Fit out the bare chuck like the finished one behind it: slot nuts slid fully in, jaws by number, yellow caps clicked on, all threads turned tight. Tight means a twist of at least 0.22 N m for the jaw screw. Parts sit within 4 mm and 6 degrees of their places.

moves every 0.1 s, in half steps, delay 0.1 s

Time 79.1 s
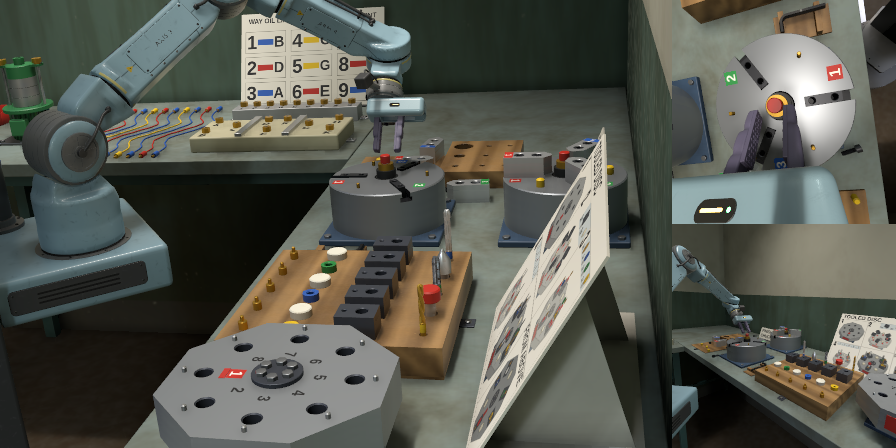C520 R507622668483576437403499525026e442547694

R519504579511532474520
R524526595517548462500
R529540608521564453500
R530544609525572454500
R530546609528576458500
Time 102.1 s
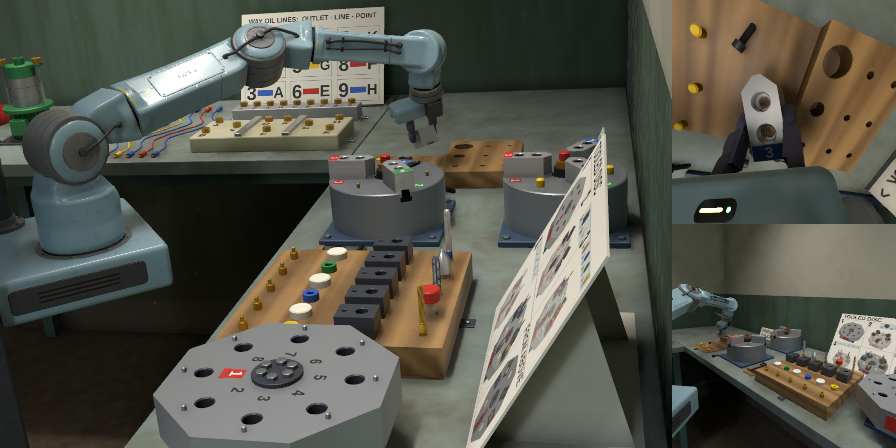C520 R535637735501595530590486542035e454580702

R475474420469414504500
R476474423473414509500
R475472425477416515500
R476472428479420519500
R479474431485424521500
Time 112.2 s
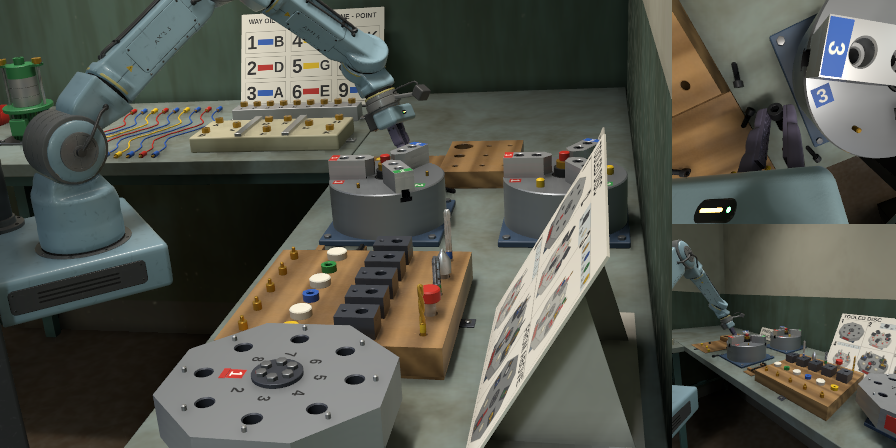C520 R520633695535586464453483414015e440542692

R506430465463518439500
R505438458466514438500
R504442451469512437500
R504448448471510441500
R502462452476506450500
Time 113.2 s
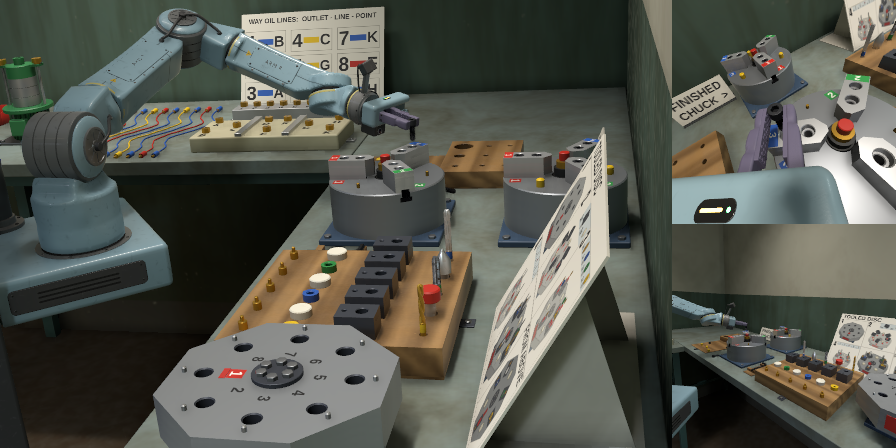C520 R522616676570518431430499429015e413576734

R500504500
hold
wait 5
R498502499
R497504501498500499500
R497508501
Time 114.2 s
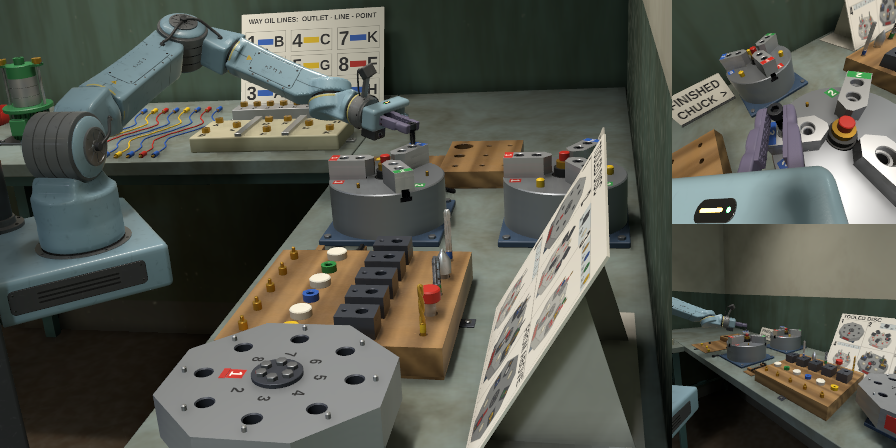C520 R522617676570518431430498429015e413577735

R499510502497500501500
R500510500
R500510500
R500512500
R500512500
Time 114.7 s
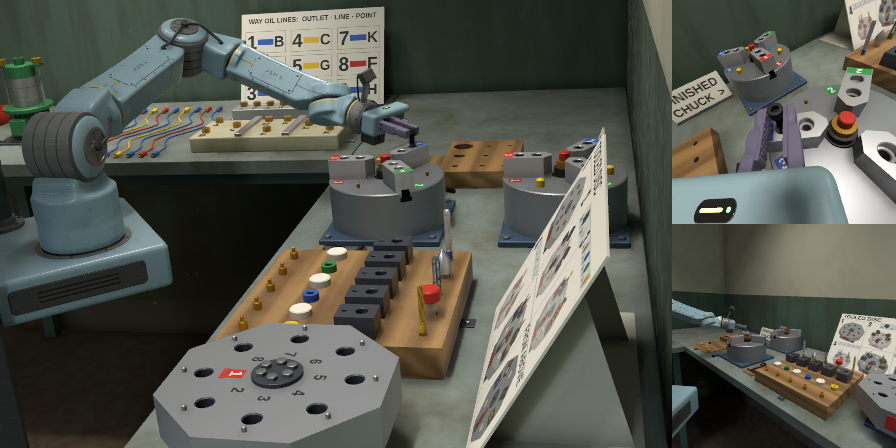C520 R521619676570517431430497429015e413579735

R500510500
R500510500
R500510500
R500508500
R500506500
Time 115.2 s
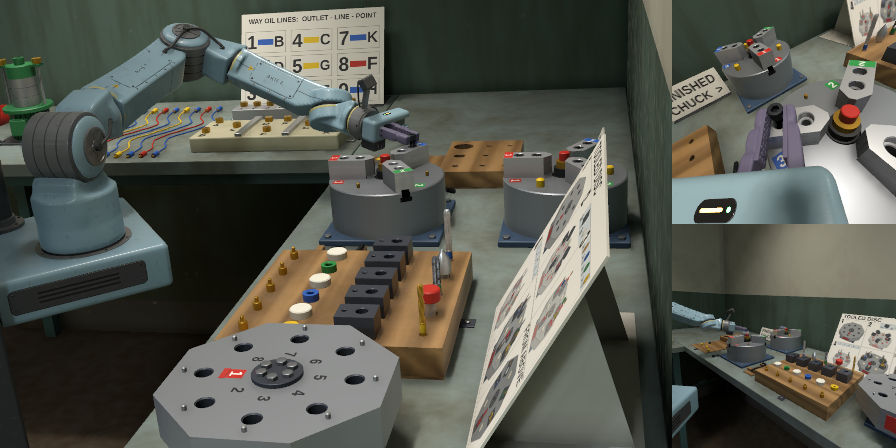C520 R521622676570517431430497429015e413582735

R500506500
hold
hold
hold
R500498500500500500510
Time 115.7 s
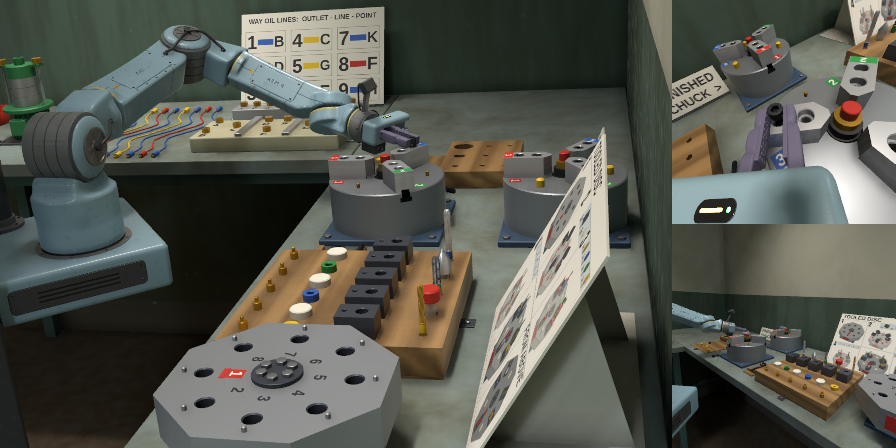C520 R521623676570517431430497429015e414583736

R500500500500500500509
R500500500
hold
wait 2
R493490505
R485478513
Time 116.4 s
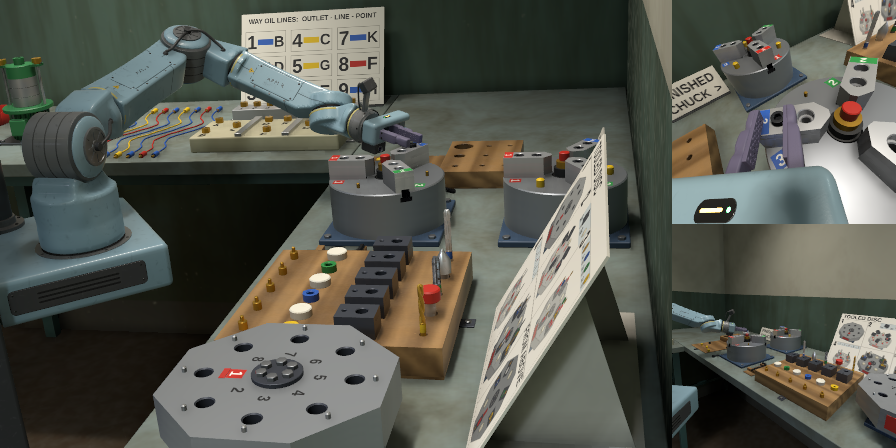C520 R521623676570517431430497429024e414582736

R474464521
R471458526500500500506
R479466532
R491484536502500501500
R503506544513500511500
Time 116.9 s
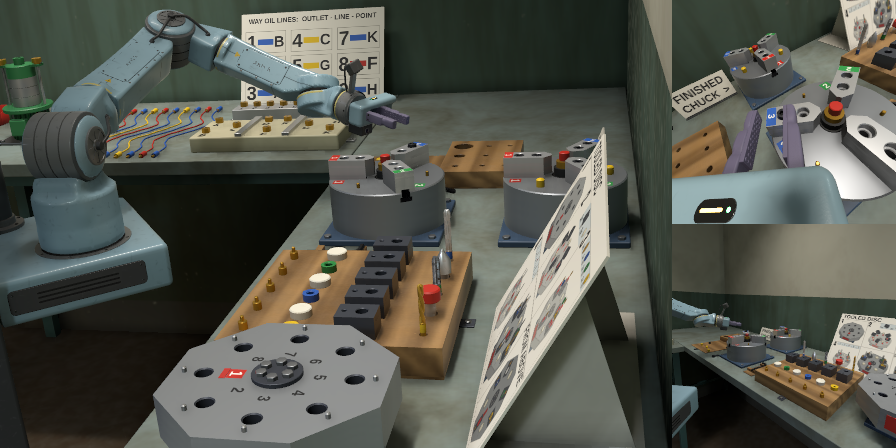C520 R516614682570517431430497429030e406574736

R512522548529500523500e530422459
R513532549550504538500e550394431
R509534549564506550500e566386408
R505530547565506553500e571408403
R505530547563506552500e578436403
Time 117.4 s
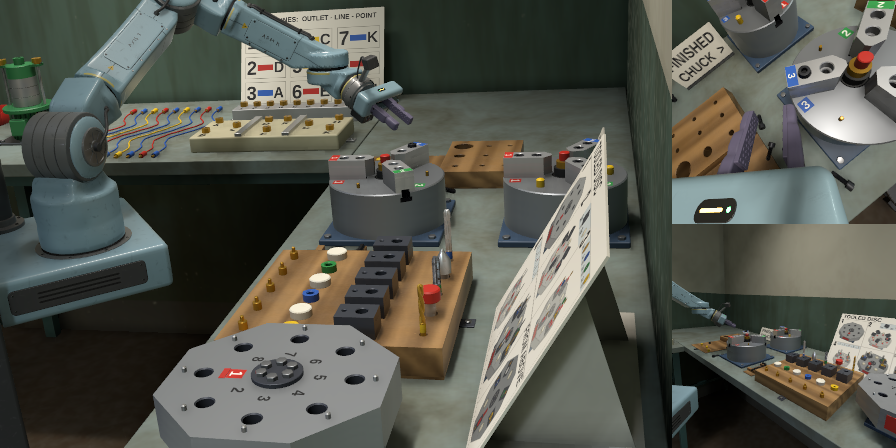C520 R517620695558556442428503431030e415552723

R505532547563506552500e587458398
R503530544561508553500
R501530543556510553500
R500536540553510551500
R501546530546508543500
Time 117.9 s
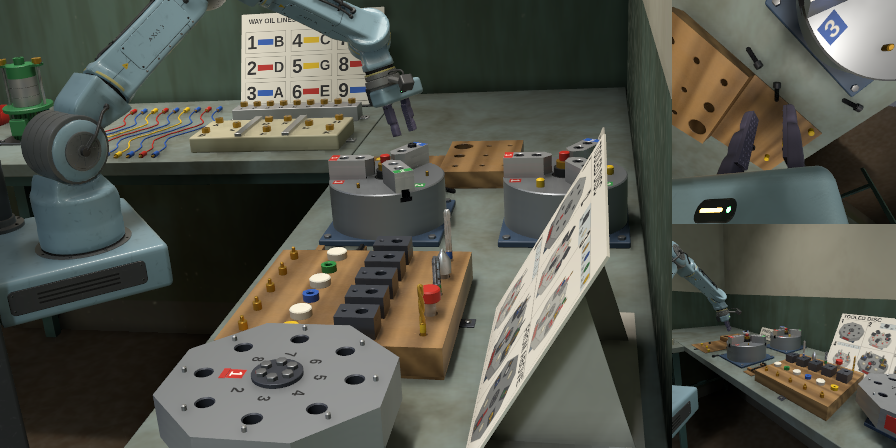C520 R518629708517597485421504438030e438544697

R501562521528504525500
R503572513511502510500
R501562507503502504500
R501538498
R499516497
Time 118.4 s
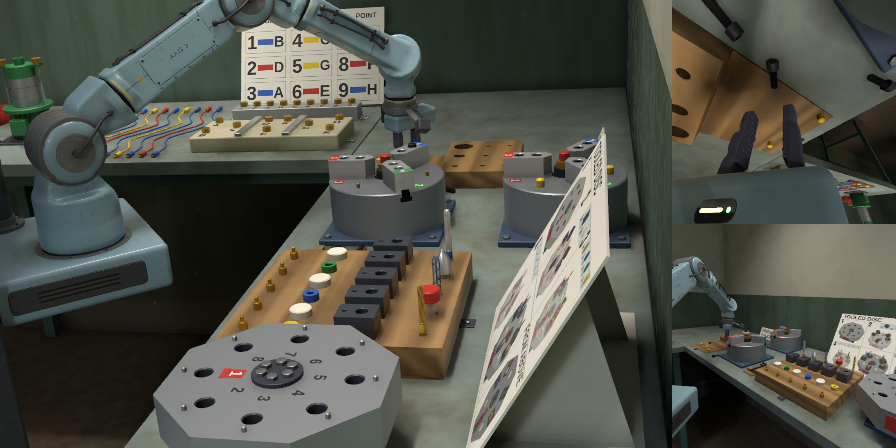C520 R519644714496600507419500442030e451554689

hold
hold
hold
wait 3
R510494498500500500494
R521486499
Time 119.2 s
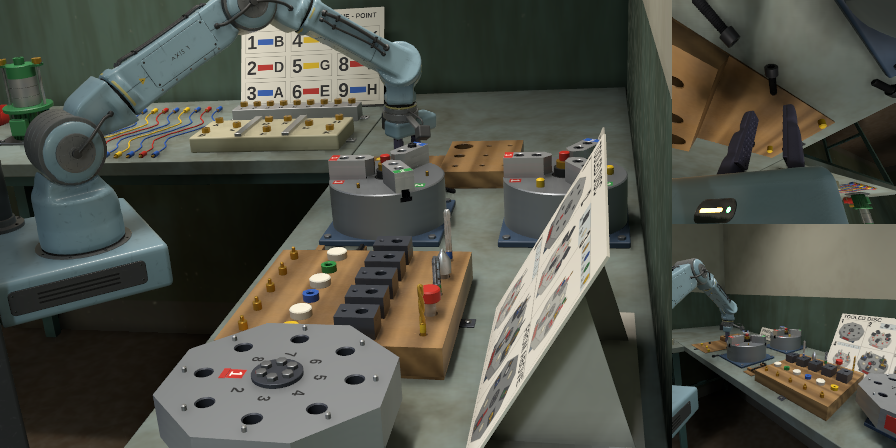C520 R519645713496600507419500442030e452555689

R535482506504500502500
R545484513504500504500
R550488516508500506500
R547492513512500508500
R533500496512500508500
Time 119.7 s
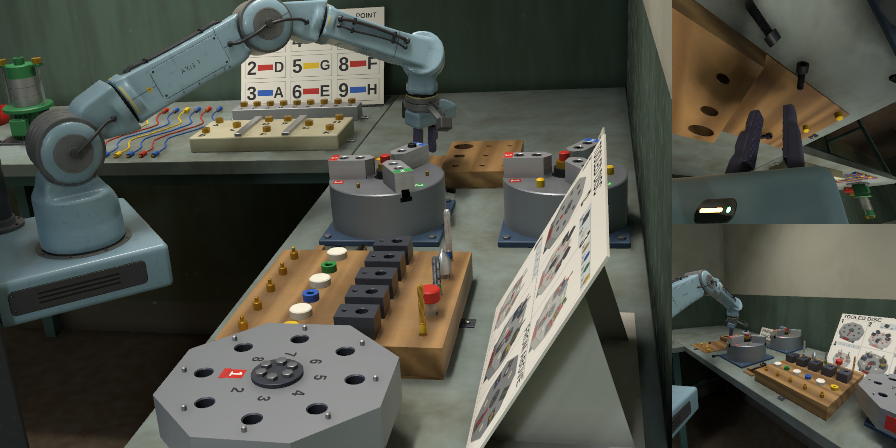C520 R531641716491599513419500442024e460569685

R513510482512500508500
R491518473513500509500
R475528470513500511500
R466532470511500510500e499472479
R466534474510500507500e496474485
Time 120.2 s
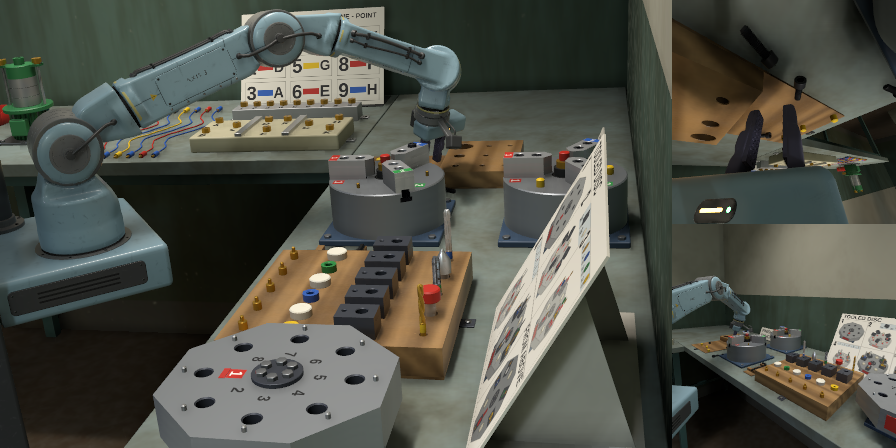C520 R529646710483596523419499442024e463570679

R469538482507500504500
R473544491
R482536500
R491528504500500500494
R499516506
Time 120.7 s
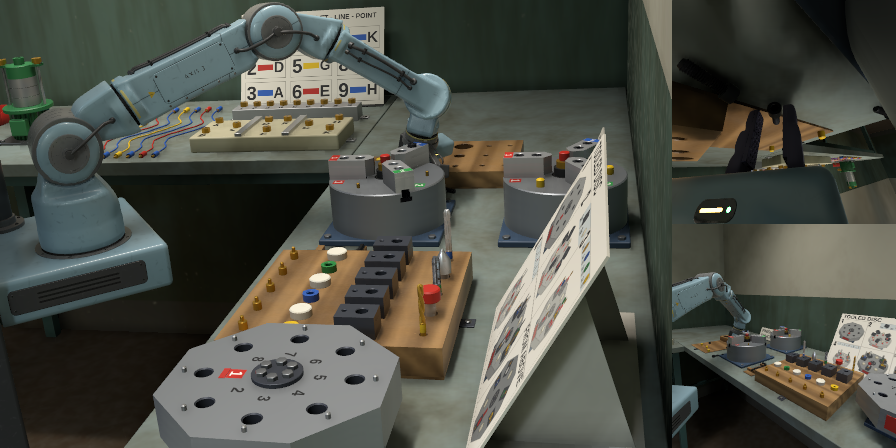C520 R522657707481594527419500442023e463567677

hold
R504500502
R502500501
R500500500500500500482
hold
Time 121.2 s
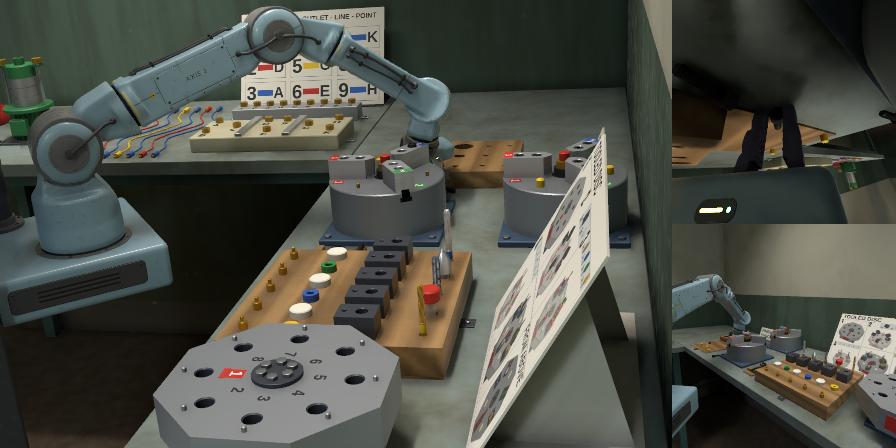C520 R523657708481594527419500442017e463568677

hold
hold
hold
hold
R500488500
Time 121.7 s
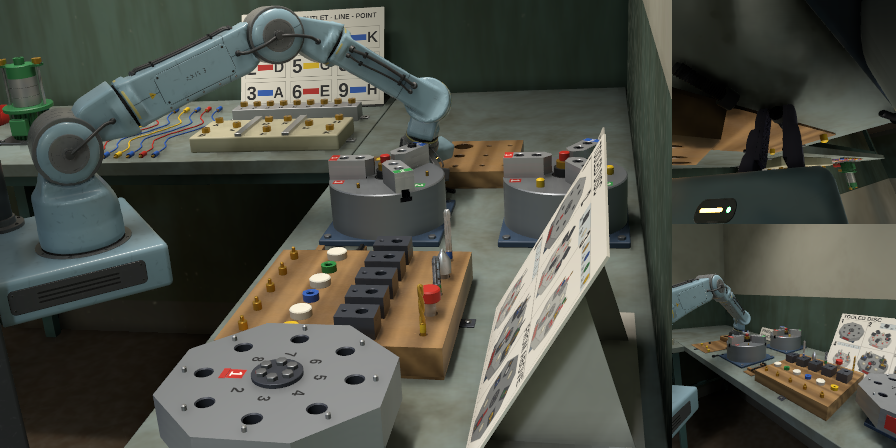C520 R522657708481594527419500442015e463568677

R500472500
R498444499
R497422496497500501500
R492406489492502498500
R487400485480504495500
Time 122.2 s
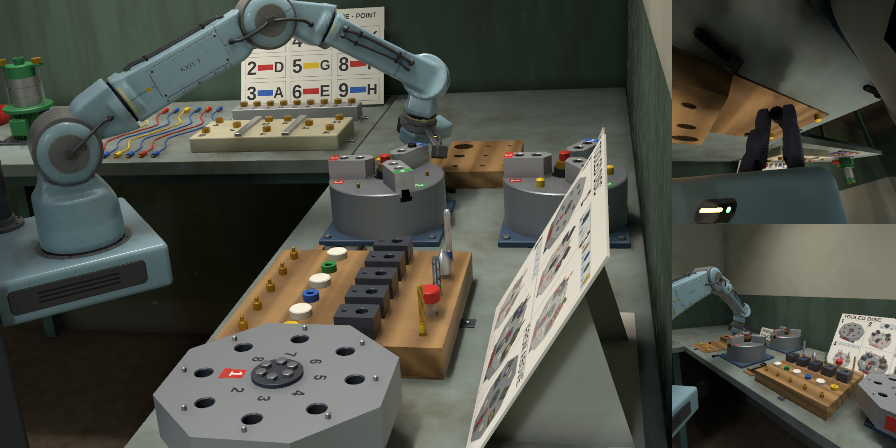C520 R522644707481595526418499442015e461561677

R481412475456508489500e444440550
R479426465435512483500e431454580
R472436457421514474500
R466442447415514469500
R460448442414512466500
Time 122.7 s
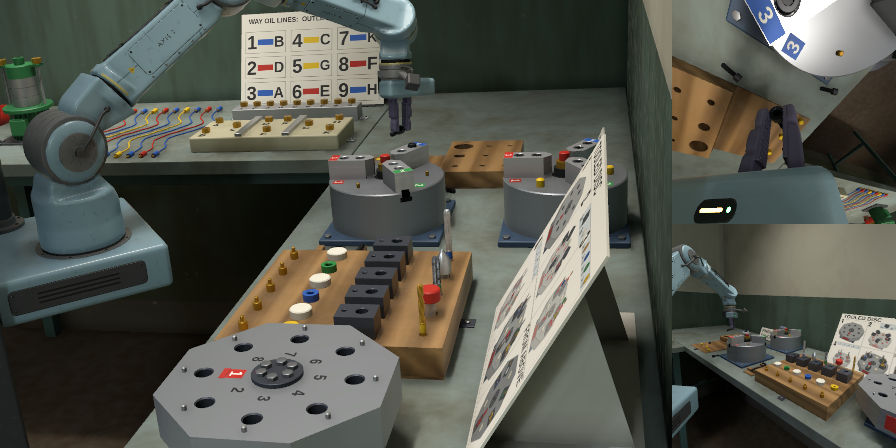C520 R516622698497597476412486455015e444546691

R456454440414512462500
R453460438416510458500e405530609
R450464439421506456500
R442466437434504462500
R437470435452502471500
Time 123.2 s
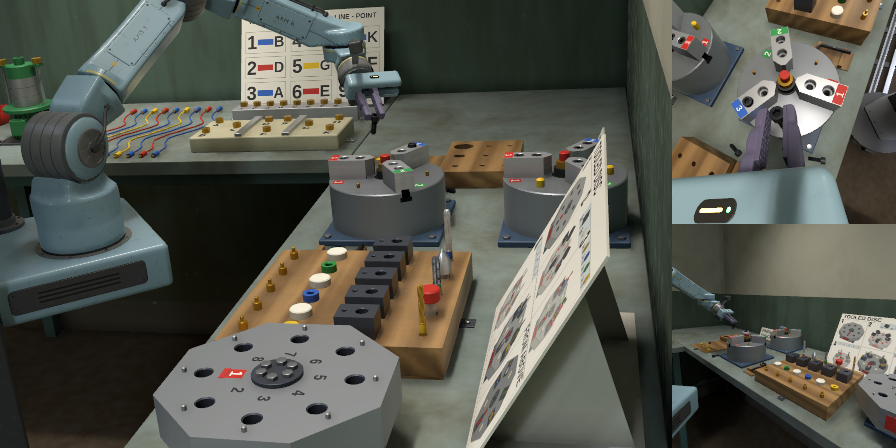C520 R503610682521551416404494473015e420549717

R438480440472500484500
R446494451
R466516465
R480532481
R492536494
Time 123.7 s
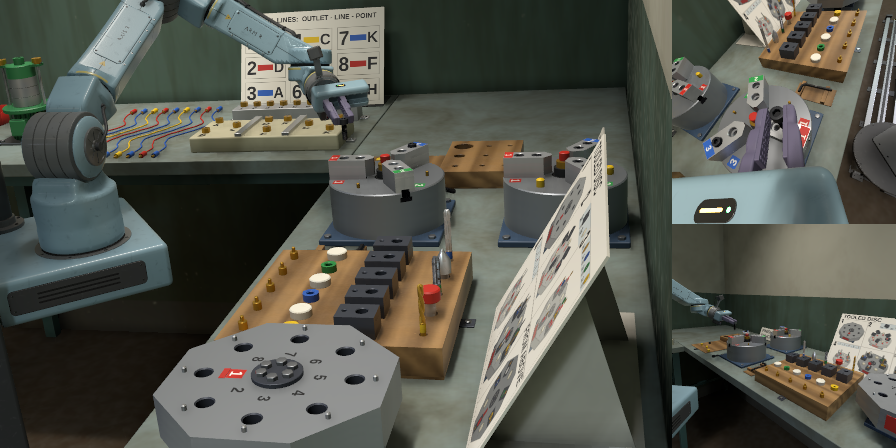C520 R490609668524534409404499474015e407549725

R496530498
R498518499
R500506500
hold
hold
hold
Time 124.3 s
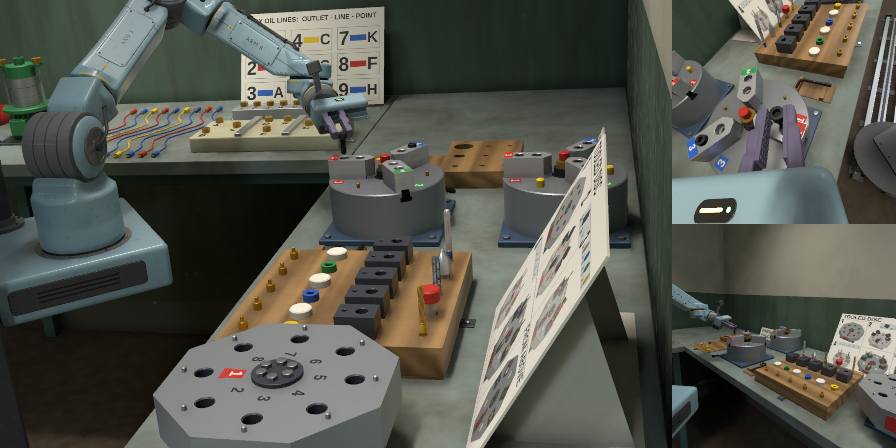C520 R489614668524534409404499474015e408553726

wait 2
R500502500
R500502500498498499500
R499504502
R499508502497498501500
R499510502
R499510502
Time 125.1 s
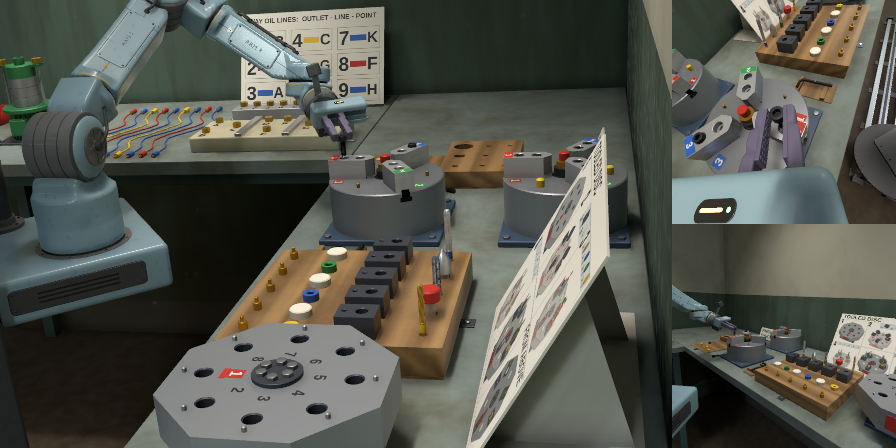C520 R489616668526532409404498472015e408555727

R500510500
R500512500e499512506
R500512500
R500510500
R500510500
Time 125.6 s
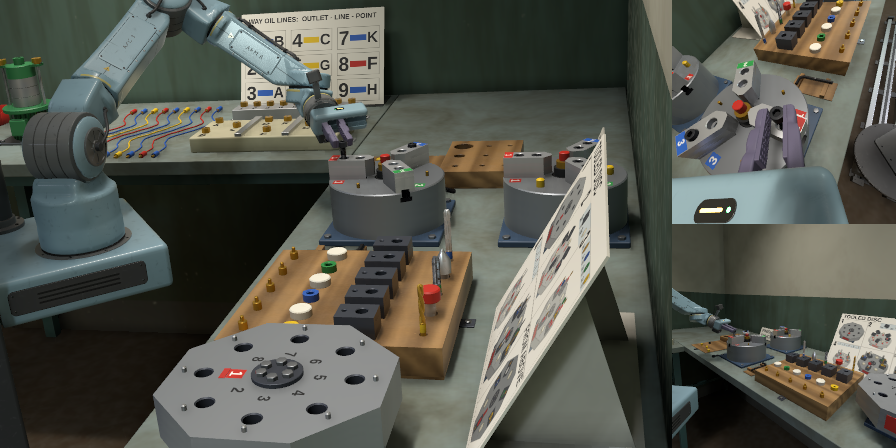C520 R489619668526532409404498472015e408557728

R500510500
R500510500
R500512500
R500510500
R500508500
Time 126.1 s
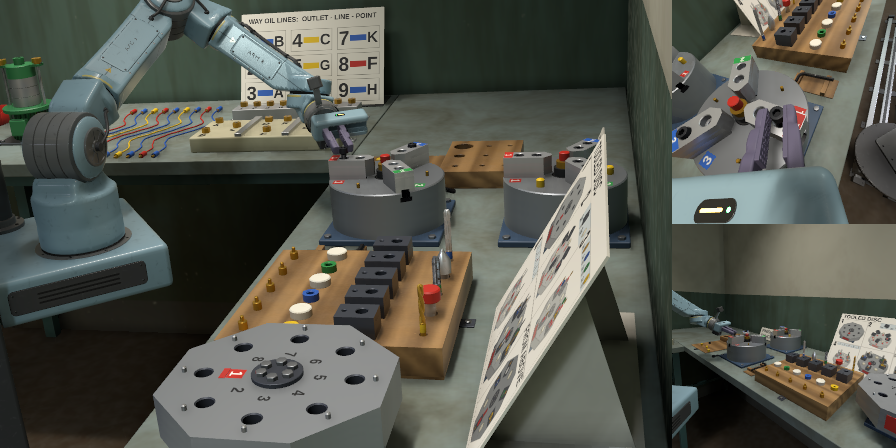C520 R489621668526532409404498472015e409559729

R500508500
R500506500
R500504500
hold
hold
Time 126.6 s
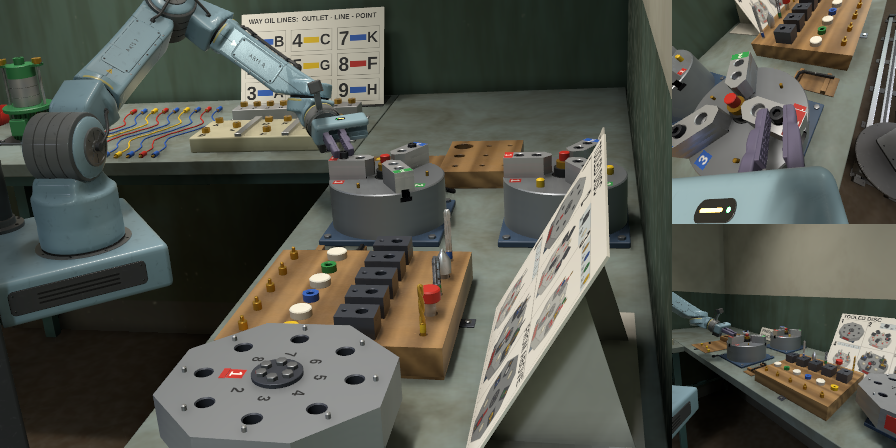C520 R489623668526532409404498472015e410560729

hold
R500500500500500500510
R500500500500500500509
hold
hold
hold
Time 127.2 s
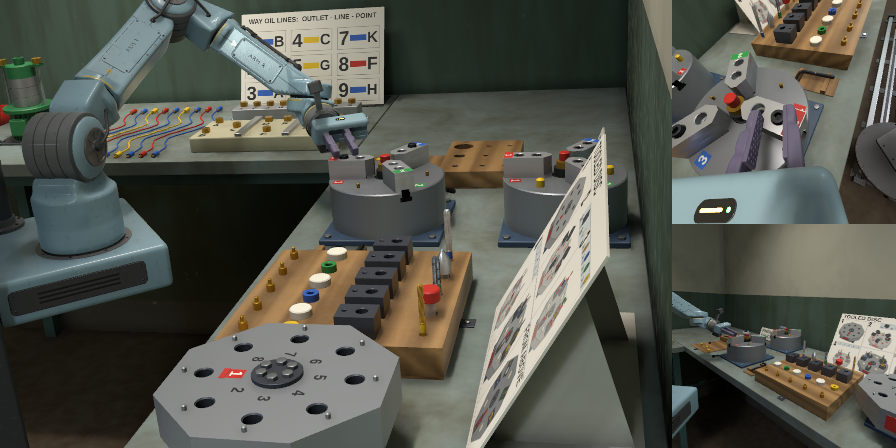C520 R489623668525532409404498472024e410560729

hold
R496488509
R491476518502498501500
R486472529506492505500
R484480537511482514503
R485508539519466525500
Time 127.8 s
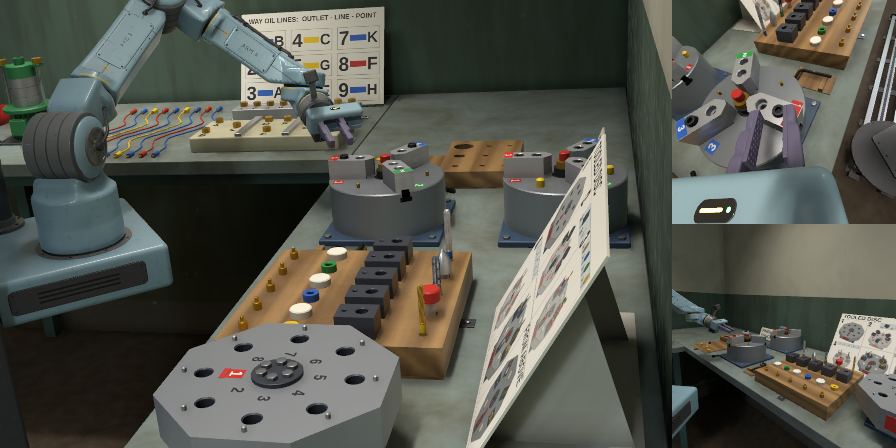C520 R486618674530538412406495466027e404552727

R487536538525452530500
R488554537529442532500
R488558537529436532500
R490554533524438528500
R492546530520446519500
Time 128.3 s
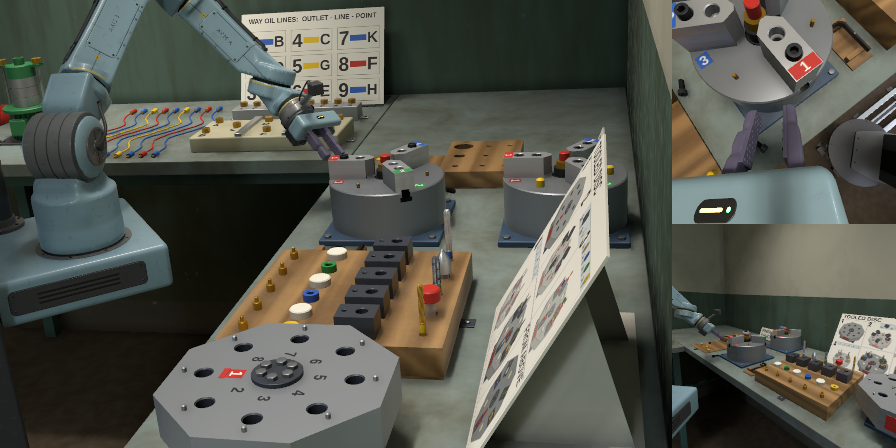C520 R483630683551565444436485424027e400538719

R492538525517452515500
R490536524516452513500
R489538526515452510500e478546545
R487540531514452507500e486548542
R489536530513454504500e503538526
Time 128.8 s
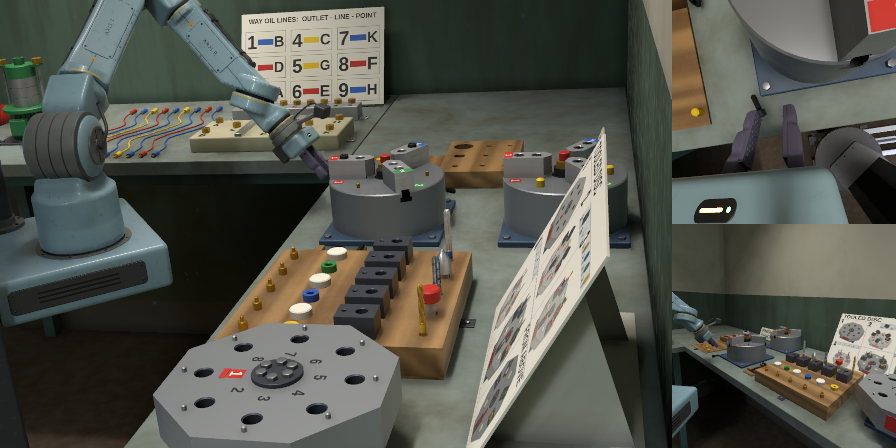C520 R480641691560578481479493403027e396543724

R487534530512460504500e517526511
R489528526508474502500e514516507
R491522518504488500500e505514507
Re500508504
hold
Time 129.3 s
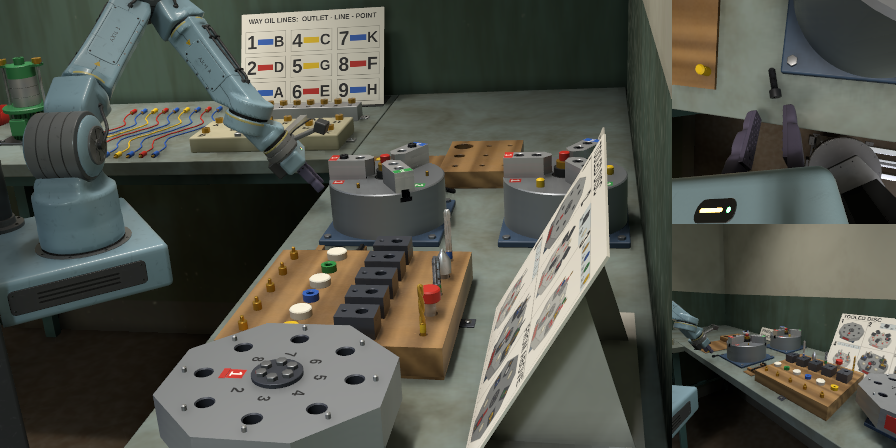C520 R477648697560580502504500400027e398550728

hold
hold
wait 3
R506508501500498500500
R513516502
R521528504
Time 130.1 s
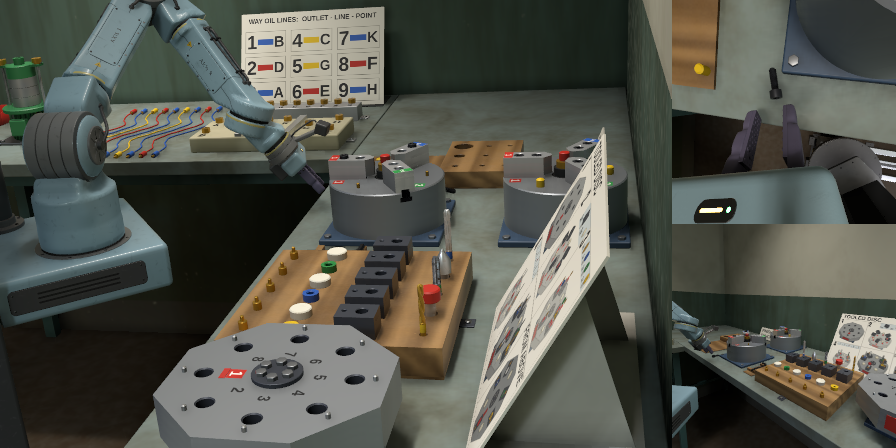C520 R479650697560580503505500400027e399552729

R523534503501500503500
R521530502
R516518499500500500491
R505510503
R501504503
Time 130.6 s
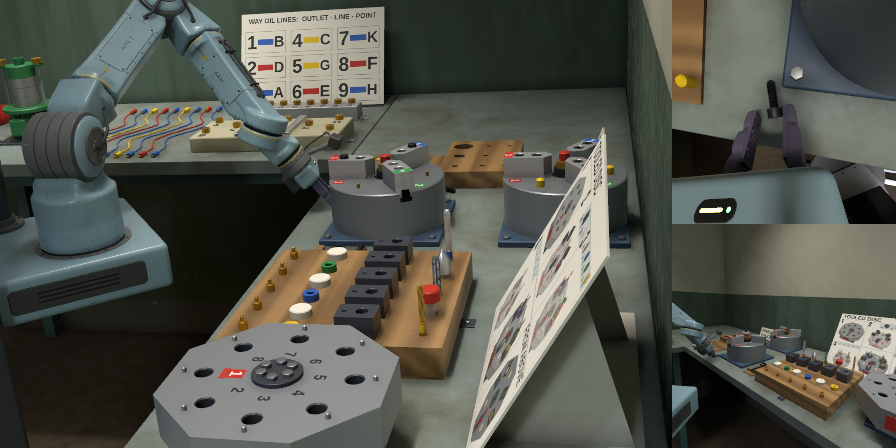C520 R483657698560580503505500400019e405558730

hold
R500500500500500500482
hold
hold
hold
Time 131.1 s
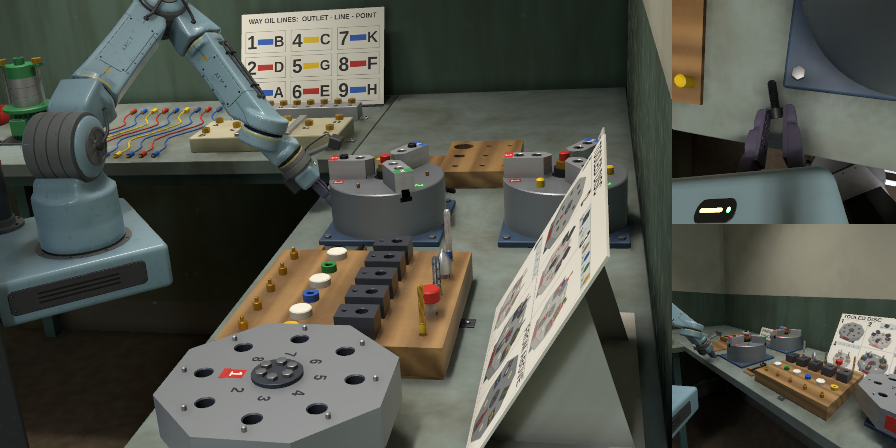C520 R483657698560580503505500400016e405558730

hold
hold
R500486500
R500470500502504501500
R502456496511522505500
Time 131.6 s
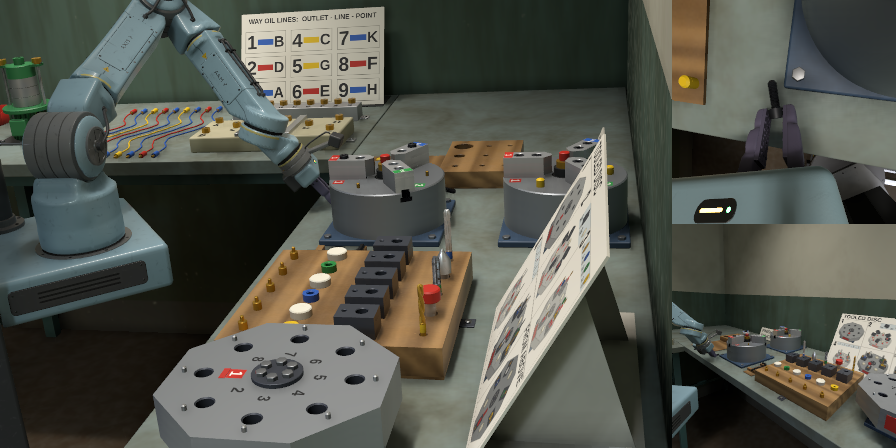C520 R483655698560580503505500400015e405557730

R504452493521542511500
R504452491530562515500
R503456490537578516500
R503462490536584513500
R503464490534588513500
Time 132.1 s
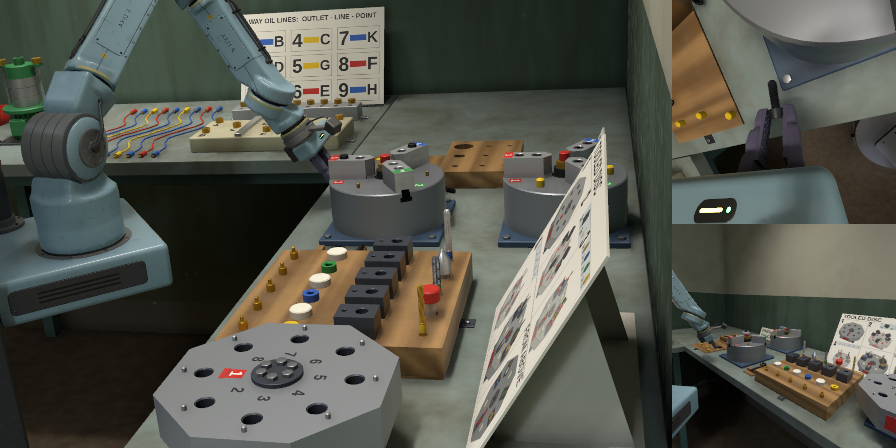C520 R484643696550587495452522415015e412533709

R503468490530588513500
R503470490529592510500
R501470489525592508500
R501470489521594506500
R504470488518594504500
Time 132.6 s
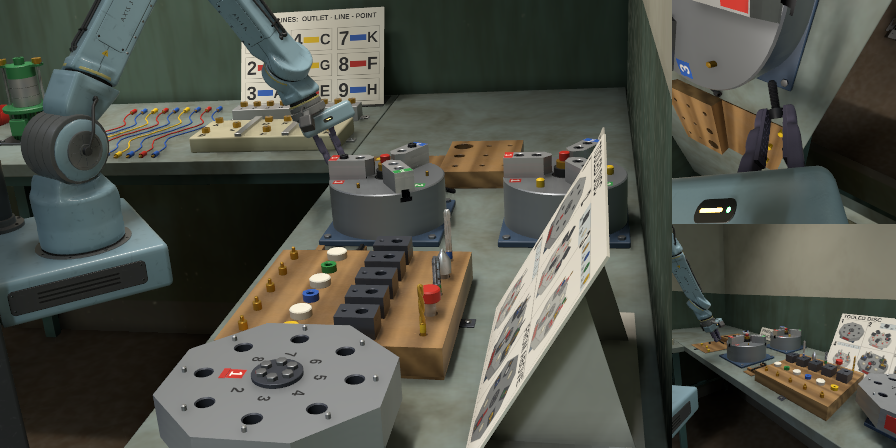C520 R485633693530594483405530499015e419522689

R504472488513594502500e493506519
R504472487510596498500
R504472488506594496500
R505472485503594495500
R505474485499592493500
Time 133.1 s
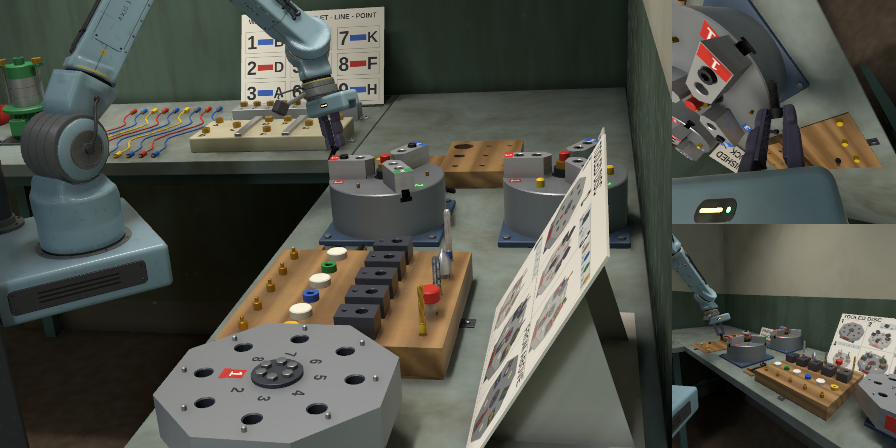C520 R486626690513595473436529571015e417524693

R506472483496594491500
R509474482491594491500
R510476480488596487500
R511478479487594487500e514542538
R512480477483590485500
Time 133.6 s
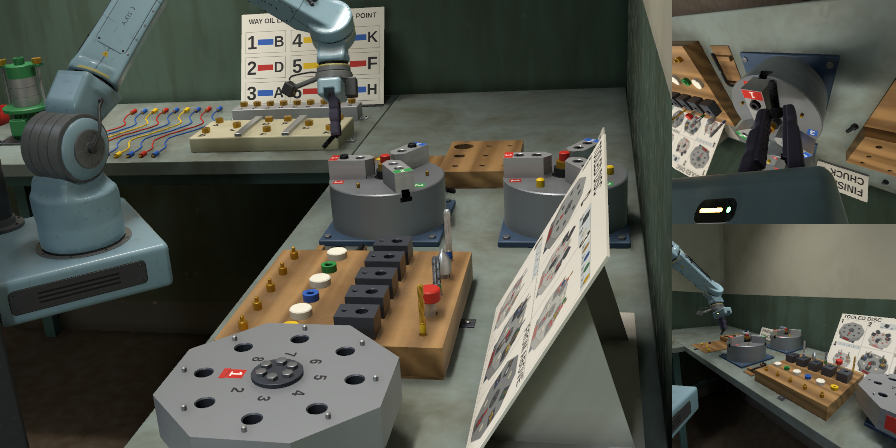C520 R488618685494593463519537591015e419531701

R514482476477592484500
R513486473473592482500
R514488471471588481500
R515488474468584479500
R515490474462586477500
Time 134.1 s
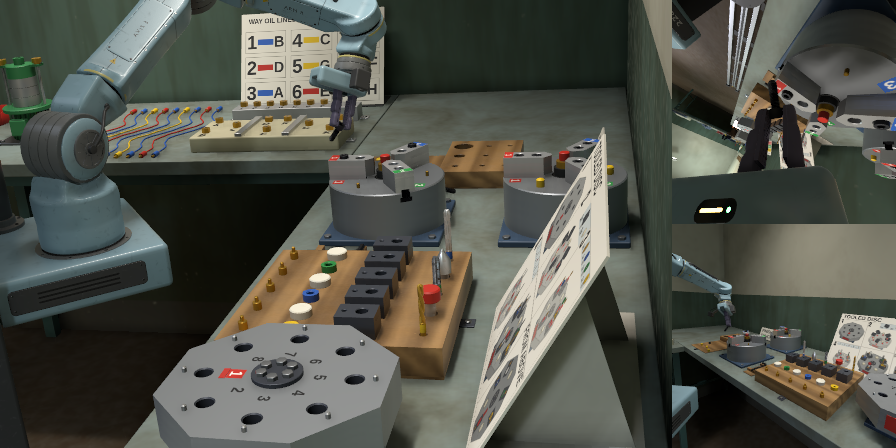C520 R492614678474586456584543533015e426545710

R516490472459586475500
R515486470457582474500
R517484470457576474500
R520486470458568477500e544560493
R519498471466550483500
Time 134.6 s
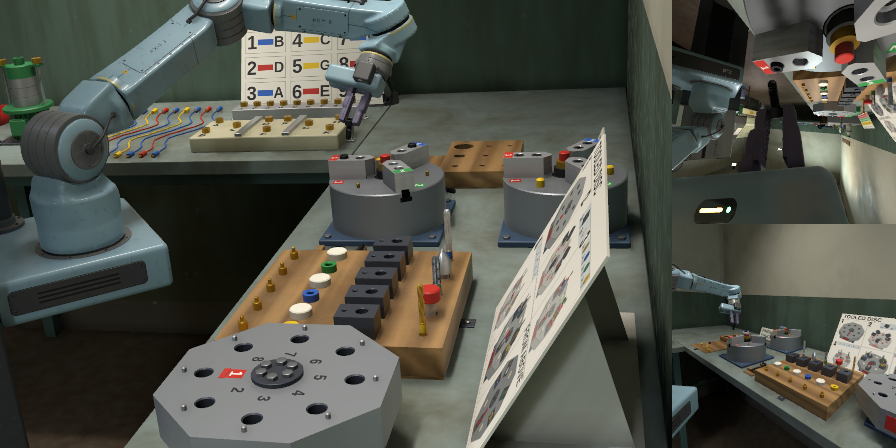C520 R496610670456575450585517451015e437561712

R514514476477534488500
R508522484486520493500
R504526493493508496500
R500518500
hold
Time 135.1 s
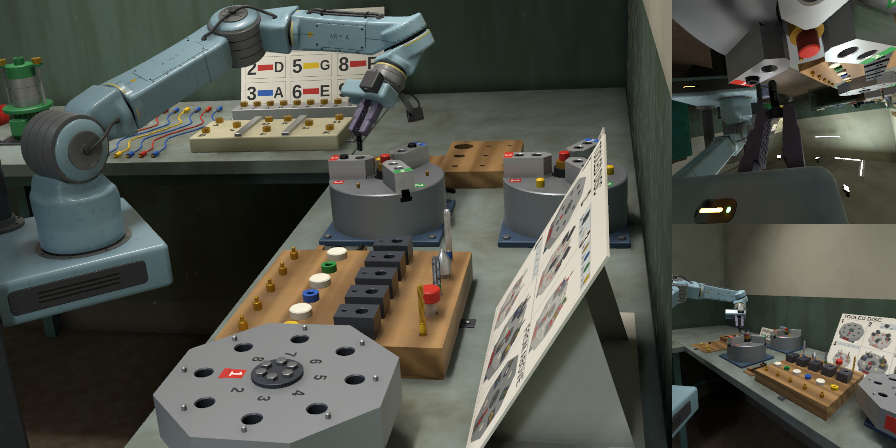C520 R499614666451570449572500431015e444572711

hold
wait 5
R500504500498502499500
R500506500
R500508500
R500508500
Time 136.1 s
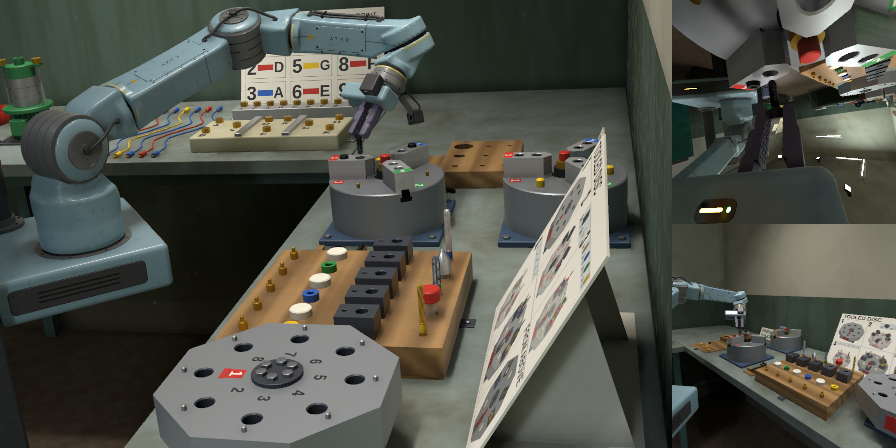C520 R499615666451570449572499430015e444574711

R500510500
R500510500
R499510502
R499510502
R500510500
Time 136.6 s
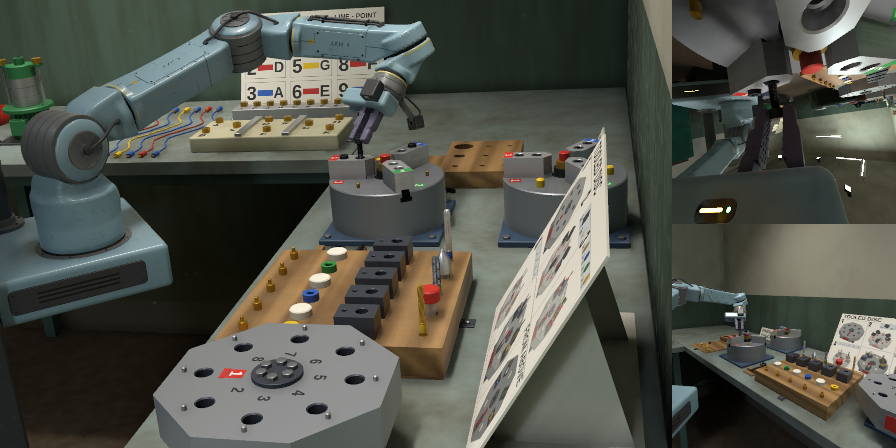C520 R499618666451570449572500430015e445575712

R501510498
R500510500
R500510500
R500510500
R500510500
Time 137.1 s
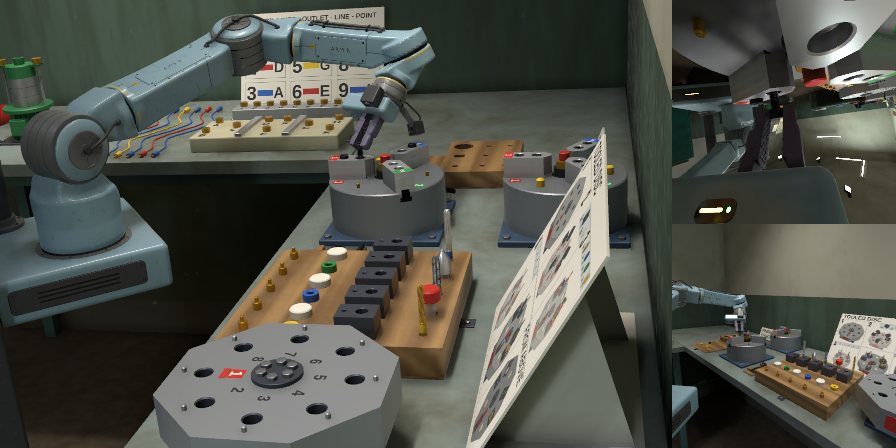C520 R499621666451570449572500430015e445577712

R500508500
R500506500
R500506500
hold
hold
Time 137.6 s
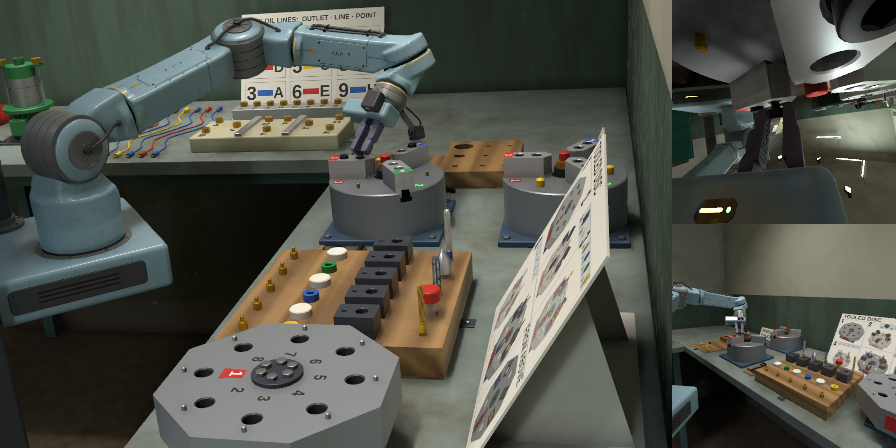C520 R499623666451570449572500430015e445578712

R500500500
hold
hold
R500500500500500500510
R500500500500500500509
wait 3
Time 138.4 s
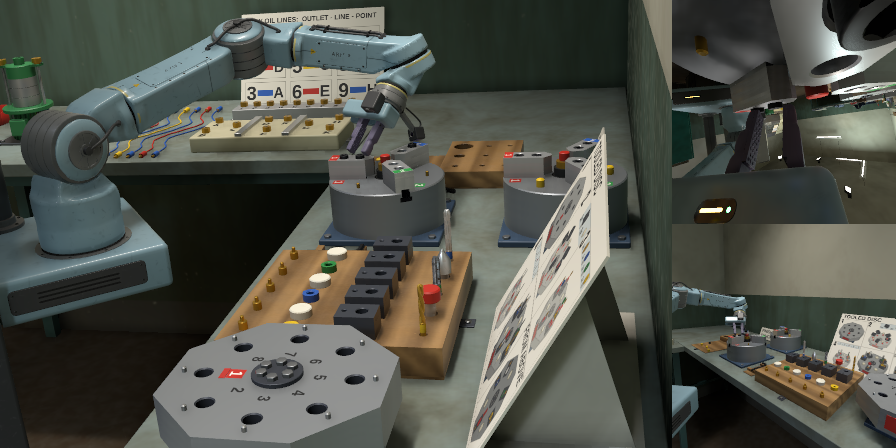C520 R499623666451570449572500430024e445579713

hold
R505488503
R510474507
R517466520503500499500
R520472537506500496506
R523494565522500491500
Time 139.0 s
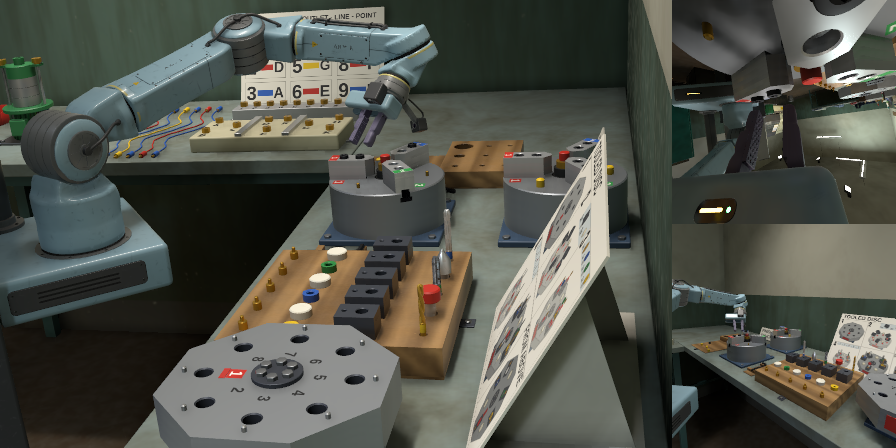C520 R502618669451571450572500430024e446574710

R525522589539498484500
R524538595550494476500e485480508
R522546598559492471500e476462508
R523548601564492467500e474448503
R525548602563492464500e473446500
